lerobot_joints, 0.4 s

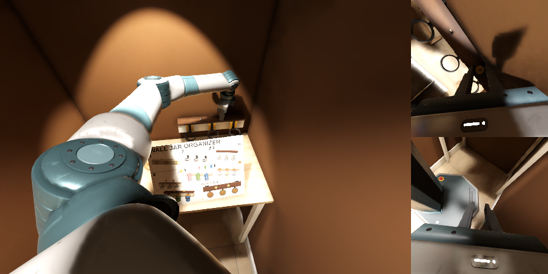R joints -25 41 -39 101 -132 28 -63, 188 -175 701, 18 56 -81, 98 -17 10, 30. L joints 63 53 -71 68 61 -75 135, 698 583 1011, 16 23 -96, 85 46 25, 35. Torso joints 924. Base. Head 48 46. Camera 107 61 1650, 46 52 -72, 75 -66 0
{"right_j1.pos": -24.9, "right_j2.pos": 40.9, "right_j3.pos": -39.0, "right_j4.pos": 101.4, "right_j5.pos": -131.6, "right_j6.pos": 27.8, "right_j7.pos": -63.4, "right_grip.pos": 24, "left_j1.pos": 62.9, "left_j2.pos": 53.4, "left_j3.pos": -71.0, "left_j4.pos": 67.7, "left_j5.pos": 61.1, "left_j6.pos": -75.2, "left_j7.pos": 135.1, "left_grip.pos": 27, "t1.pos": 923.9, "forward.pos": 0.0, "left.pos": 0.0, "turn_left.pos": 0.0, "pan.pos": 48.3, "tilt.pos": 45.9}

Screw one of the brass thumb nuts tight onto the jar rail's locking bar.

{"right_j1.pos": -24.9, "right_j2.pos": 40.9, "right_j3.pos": -39.0, "right_j4.pos": 101.4, "right_j5.pos": -131.6, "right_j6.pos": 27.7, "right_j7.pos": -63.4, "right_grip.pos": 24, "left_j1.pos": 62.9, "left_j2.pos": 53.5, "left_j3.pos": -71.0, "left_j4.pos": 67.8, "left_j5.pos": 61.2, "left_j6.pos": -75.2, "left_j7.pos": 135.1, "left_grip.pos": 17, "t1.pos": 923.8, "forward.pos": 0.0, "left.pos": 0.1, "turn_left.pos": 0.0, "pan.pos": 48.3, "tilt.pos": 46.0}
